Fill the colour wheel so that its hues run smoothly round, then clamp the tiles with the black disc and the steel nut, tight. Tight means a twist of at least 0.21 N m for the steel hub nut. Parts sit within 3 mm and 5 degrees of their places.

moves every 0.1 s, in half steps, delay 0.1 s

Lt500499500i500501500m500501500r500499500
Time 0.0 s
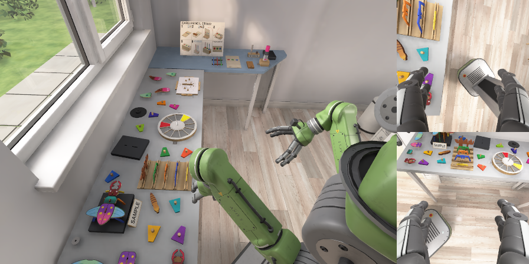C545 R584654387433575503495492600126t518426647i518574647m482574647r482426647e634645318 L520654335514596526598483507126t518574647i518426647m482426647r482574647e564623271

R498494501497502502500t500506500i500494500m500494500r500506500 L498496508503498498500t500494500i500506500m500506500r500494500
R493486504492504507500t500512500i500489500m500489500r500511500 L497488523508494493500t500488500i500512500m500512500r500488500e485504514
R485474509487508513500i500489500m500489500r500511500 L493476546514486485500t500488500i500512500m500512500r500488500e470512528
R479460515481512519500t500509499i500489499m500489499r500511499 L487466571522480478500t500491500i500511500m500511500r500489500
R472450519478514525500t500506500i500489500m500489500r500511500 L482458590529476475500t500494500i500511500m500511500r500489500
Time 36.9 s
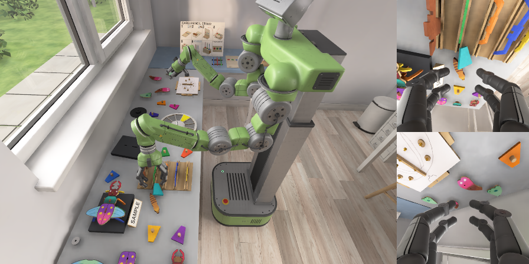C545 R458670564449577539439500421024t518480646i518520647m482520647r482480647e550660510 L459684363506595471598500520050t518533647i518467646m482467647r482533647e526653393

L503504482504480501500
L503504488502488501500
L503500497
hold
hold
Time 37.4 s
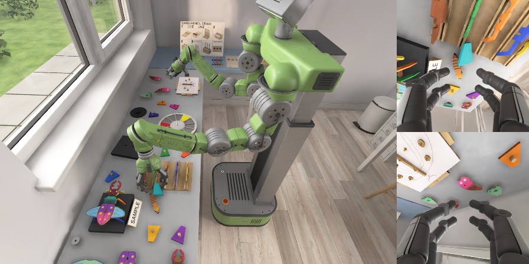C545 R458670564449577539439500421024t518480647i518520647m482520647r482480647e550660510 L459685360509596474595500533050t518533647i518467646m482467647r482533647e524652390

hold
hold
L504514493
L508528488e505518495
L509540484e512520495
L509544484e514520496
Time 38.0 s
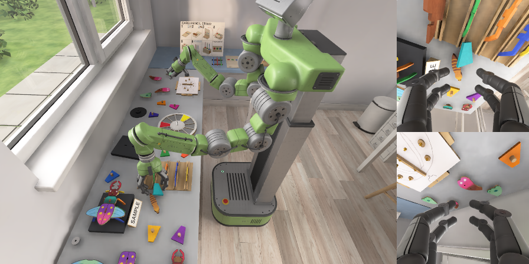C545 R458670564449577539439500421024t518480646i518520647m482520647r482480647e550660510 L460689358509596474595500532050t518533647i518467646m482467647r482533647e525654390

L507544490500502500500
L504540495
L501534496
L502530499t500498500i500502500m500502500r500498500
L502518501t500496499i500505499m500506499r500495499
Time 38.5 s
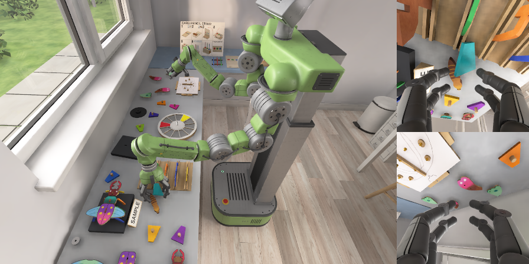C545 R458670564449577539439500421024t518480647i518520647m482520647r482480647e550660510 L461700356509596474595499531050t518533647i518467646m482467647r482533647e527660390

Lt500498500i500502500m500502500r500498500
Lt500498500i500502500m500502500r500498500
L504498501t500495499i500507499m500507499r500493499
L506500502t500496500i500504500m500504500r500496500
Lt500495500i500504500m500505500r500496500
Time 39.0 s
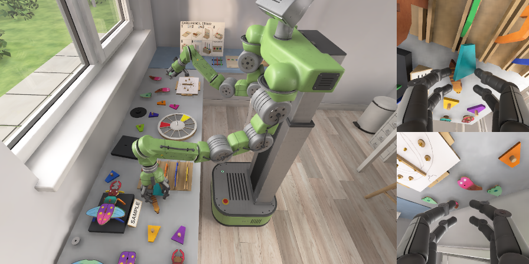C545 R458670564449577539439500421024t518480646i518520647m482520647r482480647e550660510 L461702356509596474595500531039t518527646i518473646m482473646r482527646e528662390

L506498500t500497501i500503501m500503501r500497501
Lt500499500i500502500m500503500r500498500
L506498502t500495499i500509498m500509498r500491498
Lt500495500i500504500m500504500r500496500
L506496502i500504500m500504500r500496500
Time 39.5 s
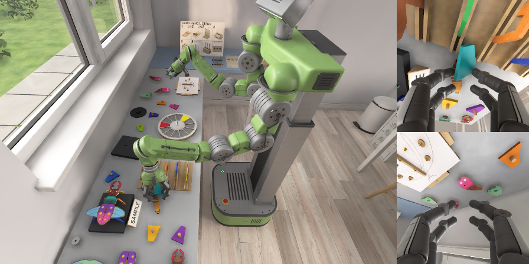C545 R458670564449577540439500421024t518480646i518520647m482520647r482480647e550660510 L462702356509596474595500531028t518522646i518478646m482480646r482521646e529662390

Lt500496501i500497501m500503501r500498501
L506494502t500495500m500504500r500497500
L506494502t500495500m500504500r500496500
L504494501t500495500m500505500r500496500
L504494501t500495500m500504500r500496500
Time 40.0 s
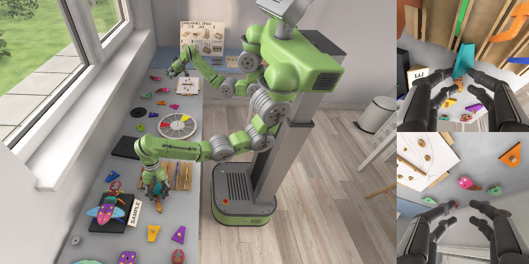C545 R458670564449577540439500421024t518480646i518520647m482520647r482480647e550660510 L463701357509596474595500531022t518515647i518477646m482485646r482517646e529662390

Lt500495500m500505500r500496500
L504496499t500495500m500505500r500496500
Lt500495500m500505500r500496500
Lt500495500m500505500r500496500
Lt500498500m500505500r500496500
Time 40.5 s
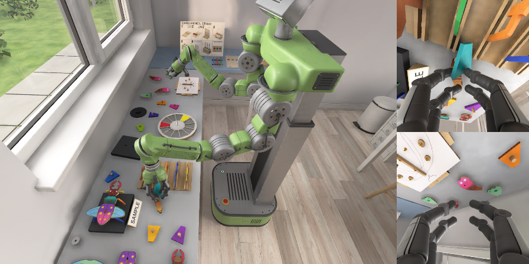C545 R458670564449577539439500421024t518480647i518520647m482520647r482480647e550660510 L463700357509596474595500531015t518508647i518476646m482491647r482511646e530661390

Lt500501499r500496500
Lr500496500
Lt500501500r500495500
Lt500497499i500504499m500504498r500497498
L502500501t500499500i500502500m500502499r500497499
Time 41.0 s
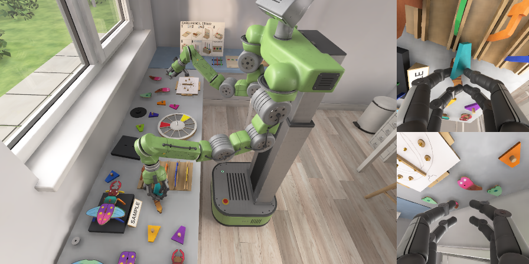C545 R458670564449577539439500421024t518480646i518520647m482520647r482480647e550660510 L463700357509596474595500531016t518508646i518476646m482494647r482507647e530661390

Lt500496500i500504500
L502502501t500501501i500504501r500496500
hold
Lt500497498i500505498m500507497r500494497
Lt500491496i500510496m500513494r500488494
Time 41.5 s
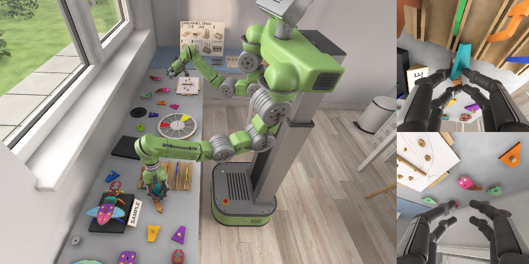C545 R458670564449577539439500421024t518480646i518520647m482520647r482480647e550660510 L463701357509596474595500531011t518507647i518480647m482494647r482507647e530662390

Lt500488494i500515494m500518491r500484491
L502496501
Lt500492496m500518491r500483492
L502496501
hold
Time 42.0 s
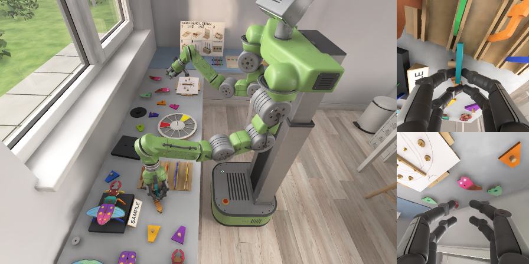C545 R458670564449577539439500421024t518480646i518520647m482520647r482480647e550660510 L463700357509596474595500531003t518503645i518483645m482495647r482506646e530662390

hold
hold
L502484499
L502470499499500502500
L508464494498506508500
L515466490496514513500
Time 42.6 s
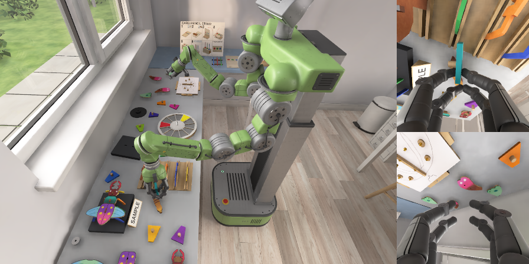C545 R458670564449577540439501421024t518480646i518520647m482520647r482480647e550660510 L463696357508596474595501531003t518503645i518483645m482495647r482506646e530660390

L523480484493520519500
L526496480492524521500
L527504479493526523500
L525504478493526525500
L527504479495526526500
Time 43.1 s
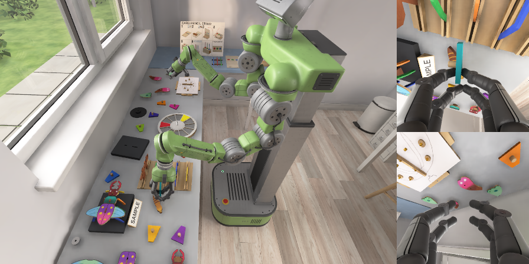C545 R458670564449577539439500421024t518480647i518520647m482520647r482480647e550660510 L468693352484594469597520511003t518503645i518483645m482495647r482506646e542668392

L527506479495526524500
L527506479495524524500
L524510480495522524500
L522514481498520522500
L517520484499516518500
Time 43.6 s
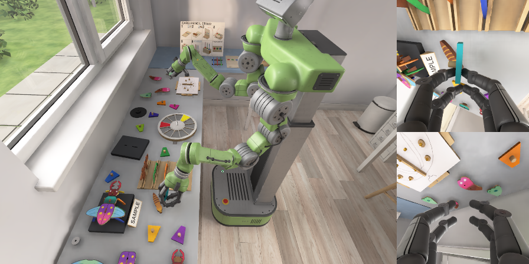C545 R458670564449577539439500421024t518480647i518520647m482520647r482480647e550660510 L474695347458586472591541488003t518503645i518483645m482495647r482506646e559679394

L514522487499512516500
L512522489500510515500
L512522489501510513500
L511518491501508511500
L507510496
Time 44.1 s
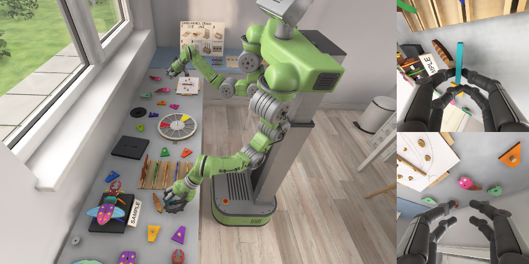C545 R458670564449577539439500421024t518480647i518520647m482520647r482480647e550660510 L476701343444579477583552479003t518503645i518483645m482495647r482506646e568684398

Lt500494498i500510497m500514494r500487494
L502500501499500502500t500498499i500503499m500505498r500496498
L502498499t500501500i500499500m500499500r500501500
L505496497i500499500r500501500
L505492495t500502500i500498500m500498500r500501500
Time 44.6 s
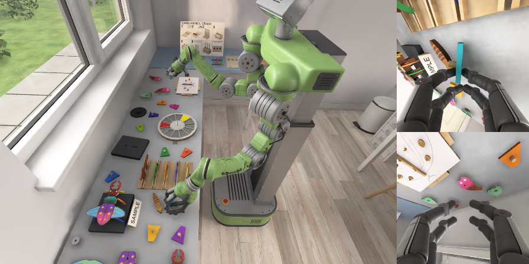C545 R458670564449577539439500421024t518480646i518520647m482520647r482480647e550660510 L477702343442578478581554478006t518504645i518482646m482494647r482508647e570685399

L508490494t500502500i500498500m500498500r500502500
L510486493t500508500i500494500m500493500r500507500
L512484493t500514501i500489501m500487500r500512500
L513482491i500491501
L513482489t500508501i500495501
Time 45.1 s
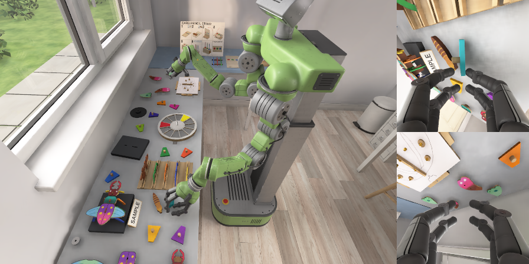C545 R458670564449577539439500421024t518480646i518520647m482520647r482480647e550660510 L479699341442578478581555478024t518514646i518474646m482485647r482515647e569684399

L513482489i500501500
L513482491t500502500i500503500
L510484493i500504500
L507490496i500504500
Li500505500
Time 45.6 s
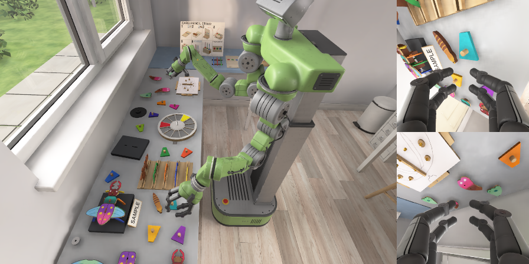C545 R458670564449577539439500421024t518480646i518520647m482520647r482480647e550660510 L482694339442578478581555478030t518520646i518475647m482480647r482520647e569683398

hold
Li500503500
hold
L500498500501508498500
L499496502497516495500
L499494504494528492500
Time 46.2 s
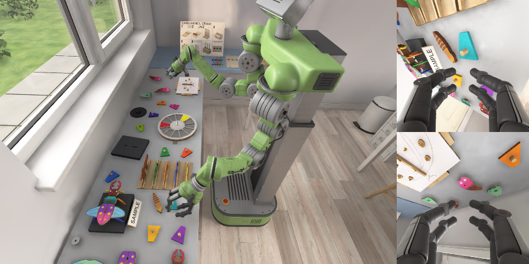C545 R458670564449577539439500421024t518480646i518520647m482520647r482480647e550660510 L482694339442578479581554477025t518521646i518479647m482480647r482520647e568683397

L498494506493538490500
L496492507491548489500
Re500502500 L493492510487552488500e477476477
L493492510485554487500
L495492511484554489500
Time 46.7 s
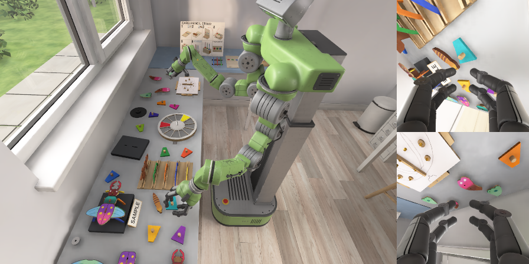C545 R458670564449577539439501421024t518480646i518520647m482520647r482480647e550660510 L481693341444583493571544445025t518521646i518479647m482480647r482520647e564679392

L495492511485552494500
L495492509483552495500
L495492509483552495500
L495492511482554497500
L493492510483554501500
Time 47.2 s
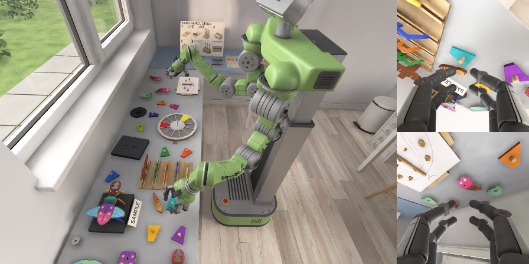C545 R458670564449577539439501421024t518480647i518520647m482520647r482480647e550660510 L479691344450586506539529413025t518521646i518479647m482480647r482520647e559674388

L493492510482552503500
L495492511482550505500
L497494512484552506500
L495492511483552508500
L495492511485550508500
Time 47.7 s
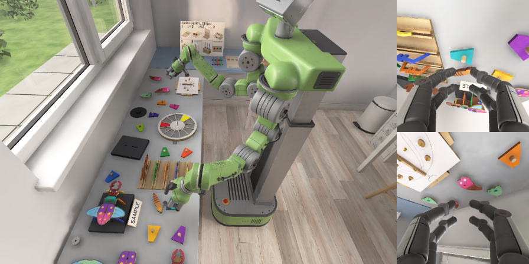C545 R458670564449577540439500421024t518480646i518520647m482520647r482480647e550660510 L477690347453587516493514401025t518521646i518479647m482480647r482520647e556671385

L495492511487546511500
L495494509491542510500
L498494506493532509500
L499496504496522505500
L501498502497510503500
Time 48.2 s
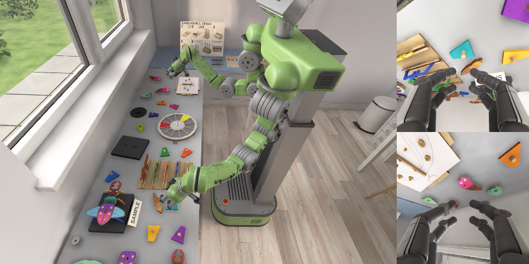C545 R458670564449577540439501421024t518480647i518520647m482520647r482480647e550660510 L476688350454585525455502411025t518521646i518479647m482480647r482520647e554668383

hold
hold
hold
L499516502
L499532502
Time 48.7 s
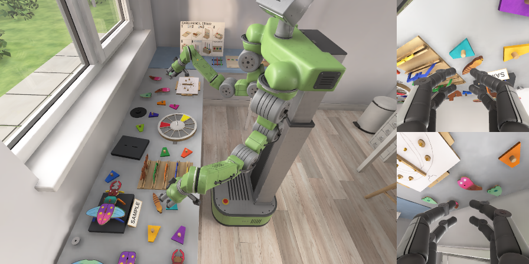C545 R458670564449577540439500421024t518480647i518520647m482520647r482480647e550660510 L475688350454585526451500413025t518521646i518479647m482480647r482520647e554668383

L499542502
L501546502
L501542502
L502532501t500498500i500503500m500504499r500496499
L502518501t500492500i500508500m500506499r500494499
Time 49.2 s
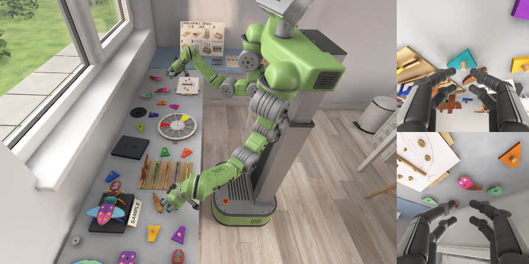C545 R458670564449577540439501421024t518480647i518520647m482520647r482480647e550660510 L475699351454585526451500413025t518521646i518479647m482480647r482520647e556673385

L502508501t500490500i500510500r500494500
Lt500495500i500505500m500505500r500495500
L502500501t500496500i500505500m500504500r500496500
Lt500501500i500501500m500504500r500496500
Lt500495498i500508497m500505498r500494498
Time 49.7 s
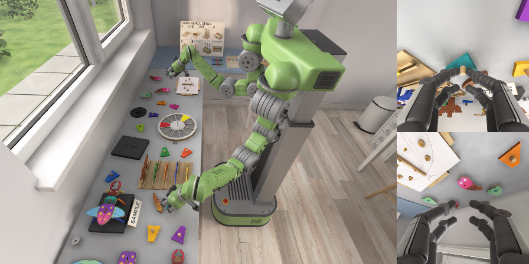C545 R458670564449577540439500421024t518480647i518520647m482520647r482480647e550660510 L475701351454585526451500413010t518513647i518487647m482487646r482513646e556674385

Lt500490495i500515493m500511494r500488494
Lt500485493i500520490m500516491r500483491
Lt500490496i500513494m500508496r500492496
Lt500494498i500508497m500500501r500500501
Lt500495498
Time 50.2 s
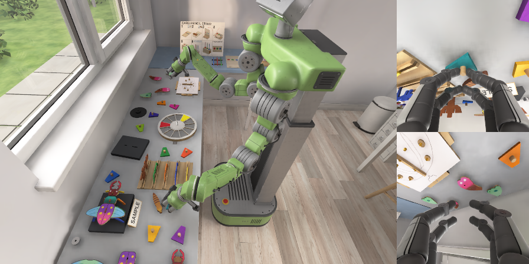C545 R458670564449577540439501421024t518480646i518520647m482520647r482480647e550660510 L475701351454585526451500413007t518511646i518489646m482494643r482505643e556674385

Lm500501500r500499500
L500490500t500494498
L500474500
L502454501
L502438501
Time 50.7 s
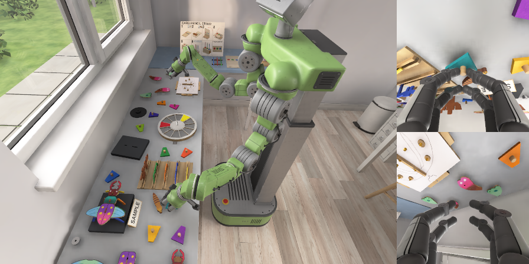C545 R458670564449577540439501421024t518480646i518520647m482520647r482480647e550660510 L475698351454585526451500413008t518512646i518488646m482493644r482506644e556673385

L500428500
L499424504
L489424518500494500500
L471428537500486500500
R502500501 L451446563500478500500
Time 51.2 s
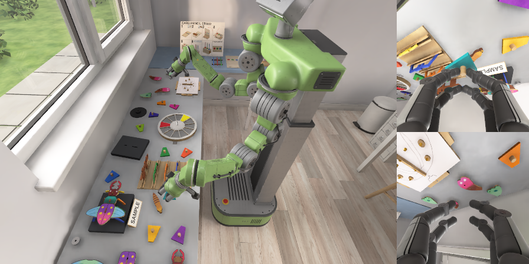C545 R458670564449577540439501421024t518480646i518520647m482520647r482480647e550660510 L473679353453585524454500411008t518512646i518488646m482493644r482506644e552666382

L436472586502472501500
L434492602502468501500
L441498612500468500500t500493497m500502499r500498499
L454498618499470502500t500491496i500511496m500504498r500496498
L463498623501472502500t500493497i500509497m500502499r500498499
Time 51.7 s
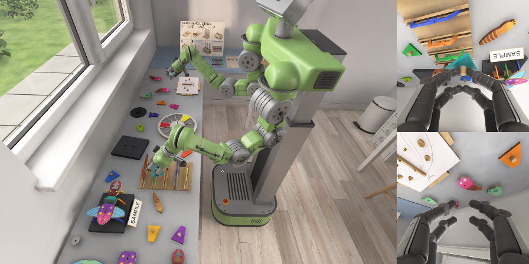C545 R458670564449577540439501421024t518480646i518520647m482520647r482480647e550660510 L457674377449585511479500402007t518512646i518488646m482493644r482506644e546668390

L475498624501472502500i500508497r500499499
L485498627502472501500t500494498m500501500
L506498626502472501500
L529498623500474500500t500493497i500511496m500503499r500497499
L553498615500474500500t500491497i500513495m500505498r500495498
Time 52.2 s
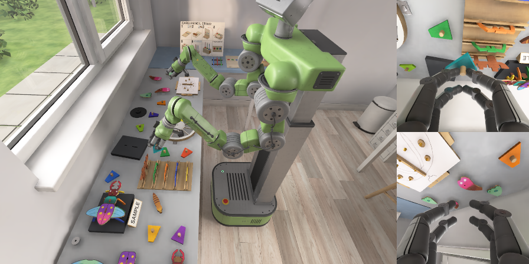C545 R458670564449577540439501421024t518480646i518520647m482520647r482480647e550660510 L453674410447585497504500400008t518511646i518488647m482493644r482507644e545671403

L567498608502474501500t500490496i500514494m500507497r500493497
L574500604502474501500t500489495i500516493m500509496r500491496
L577500603500472500500t500488494i500518492m500510495r500490495
L577500603500470500500t500487494i500519492m500511495r500489495
L575500602501468498500
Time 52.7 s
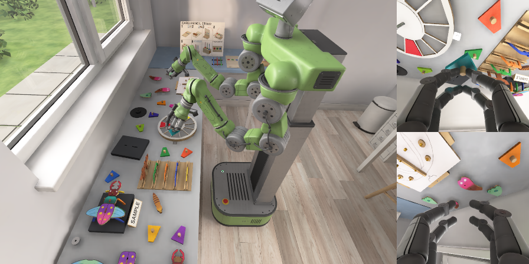C545 R458670564449577540439501421024t518480646i518520647m482520647r482480647e550660510 L471674438448584484529499404006t518511646i518488646m482494644r482506643e552670413

L570508597502470499500m500510496
L561522586502474499500i500518492r500490496
L545540563500480500500
L527550535500488500500t500488495m500509496r500491496
L515552515501494498500t500490496i500514494m500506497r500494497
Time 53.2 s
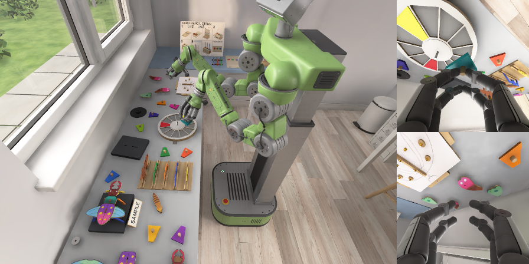C545 R458670564449577539439500421024t518480646i518520647m482520647r482480647e550660510 L486680459453584472551500414006t518511646i518488647m482494644r482505644e555665422

L505548504t500494498i500509497m500501500r500499500
L502540499t500495498i500507497m500499500r500501500
L502536499502500501500
L502524499t500495498i500507498
L501512498
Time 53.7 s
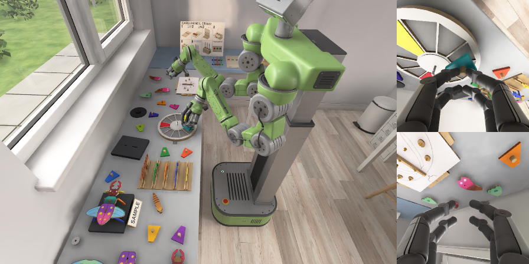C545 R458670564449577539439500421024t518480646i518520647m482520647r482480647e550660510 L488692461454584472552500415008t518511647i518488647m482492644r482507644e556672422

Li500508497
hold
L502498499
hold
L502500499
L502504499
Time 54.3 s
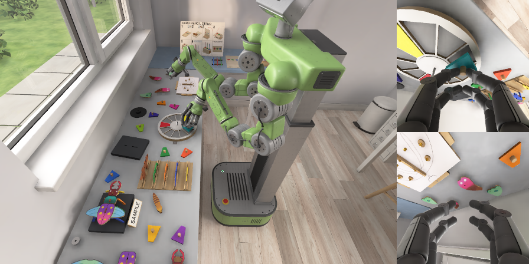C545 R458670564449577539439500421024t518480646i518520647m482520647r482480647e550660510 L487692461454584472552500415008t518511647i518488647m482492644r482507644e556674422

L504508499502502501500
L506512500502504501500
L506512500501504502500
L504508499501502502500
hold
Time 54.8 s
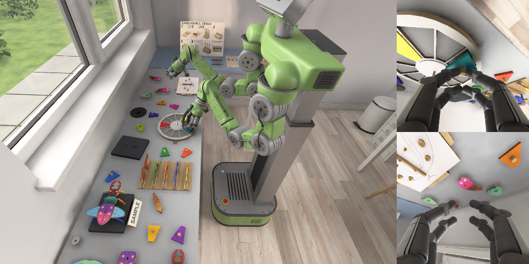C545 R458670564449577539439500421024t518480646i518520647m482520647r482480647e550660510 L488695461453584473551501414008t518511647i518488647m482492644r482507644e557676421

hold
hold
L501500498
hold
L501502496
L501504498
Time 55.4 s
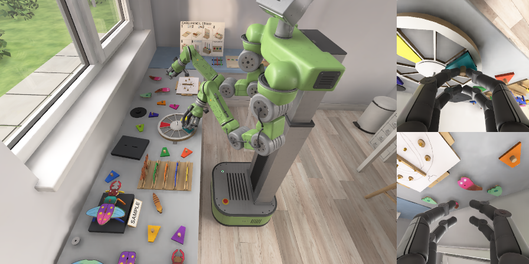C545 R458670564449577539439500421024t518480646i518520647m482520647r482480647e550660510 L488696461453584474550502414008t518511647i518488647m482492644r482507644e557676421

L501508498
L502510499t500496499i500506498
L502508499t500499499i500502499
L502506499t500501500i500499500m500499500r500501500
Lt500501500m500498500r500502500
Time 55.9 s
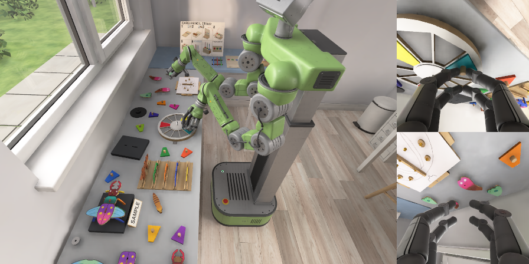C545 R458670564449577539439500421024t518480647i518520647m482520647r482480647e550660510 L488698461453584474550502414009t518512647i518487647m482492644r482507644e558678420

L501502498t500502500i500498500m500497500r500503500
Lt500502500i500498500m500497500r500503500
L502500499t500505500i500494500m500494501r500506501
Lt500505500i500495500m500494502r500507502
Lm500494502r500507502
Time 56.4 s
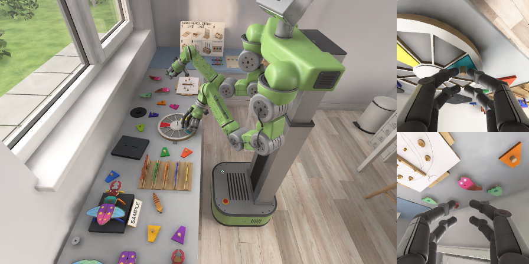C545 R458670564449577539439500421024t518480646i518520647m482520647r482480647e550660510 L488698461453584474550502414016t518516647i518484647m482488645r482512645e558678420

L501496498m500495501
L501482498t500502500r500503501
L501464498t500502500i500498500m500496501r500504501
L501444498m500497500r500503500
L500430494
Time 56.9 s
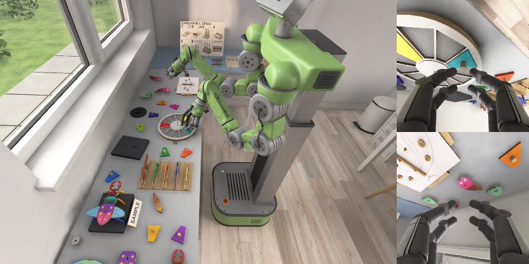C545 R458670564449577539439500421024t518480646i518520647m482520647r482480647e550660510 L488693461453584474550502414024t518520647i518480647m482481647r482519647e557676421

L491424481m500499500
L480426461500502500500r500501500
L459448432500504500500
L443472407500504500500
L435488392498504499500
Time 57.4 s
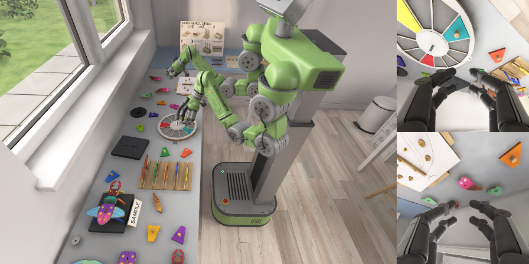C545 R458670564449577539439500421024t518480646i518520647m482520647r482480647e550660510 L481677451453585475549502413025t518521647i518479647m482479647r482520646e555667420

L436496388498504499500
L441498385500504500500
L444500382500504500500
L450500378
L453498379499504502500
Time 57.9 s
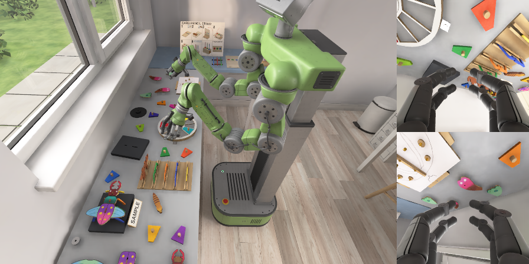C545 R458670564449577539439500421024t518480647i518520647m482520647r482480647e550660510 L465677421453585477545501411025t518521647i518479647m482479647r482520646e549672412

L456498377
L458500376498504501500
L469500375
L482498372499502502500
L501498371500504500500
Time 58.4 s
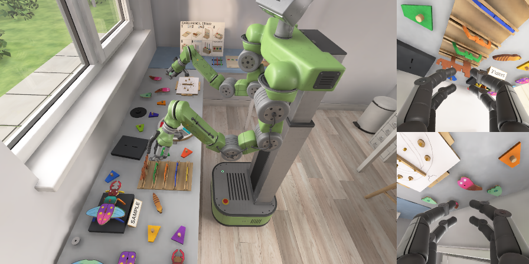C545 R458670564449577539439500421024t518480647i518520647m482520647r482480647e550660510 L455677389452585478542501409025t518521647i518479647m482479647r482520646e543674402

L520500373
L532500374498502501500
L538498376498502501500
L543498377498504499500
L549498379
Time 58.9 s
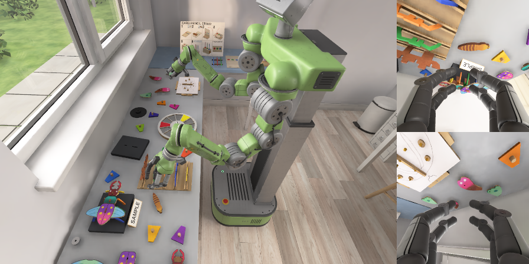C545 R458670564449577539439500421024t518480646i518520647m482520647r482480647e550660510 L461677355451585480539501408025t518521647i518479647m482479647r482520646e544675390

L560500384500504500500
L571500391498504499500
L582500401498504499500
L586504410498504499500
L577526426
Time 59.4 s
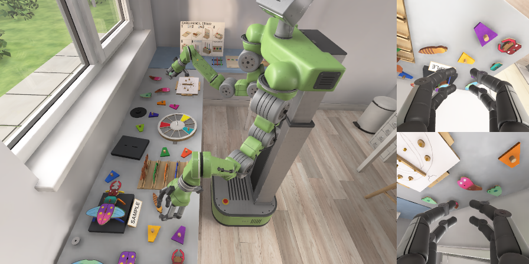C545 R458670564449577539439500421024t518480646i518520647m482520647r482480647e550660510 L478677326450585482535501406025t518521647i518479647m482479647r482520646e550674380

L557550447500502500500
L531554471
L513544489
L504524499
hold
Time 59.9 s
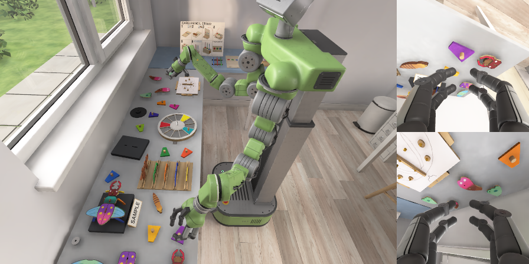C545 R458670564449577540439501421024t518480647i518520647m482520647r482480647e550660510 L488688317450585483533501406025t518521647i518479647m482479647r482520646e556678379

L501498502498500499500
Le512460518
hold
hold
L492514500
L485530500
